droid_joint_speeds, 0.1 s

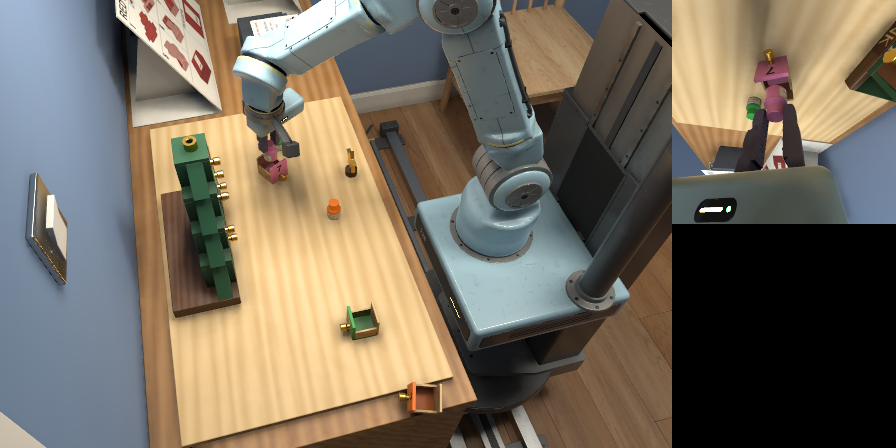R joints 3 19 -21 112 -11 52 21, 478 -172 901, 6 -12 -99, 86 50 -1, 18. Torso joints 381. Camera 552 618 1678, -16 -59 -79, -97 25 0

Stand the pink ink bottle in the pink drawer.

[0.05, 0.19, 0.05, 0.16, 0.20, -0.40, 0.06, 0.80, 0.001]
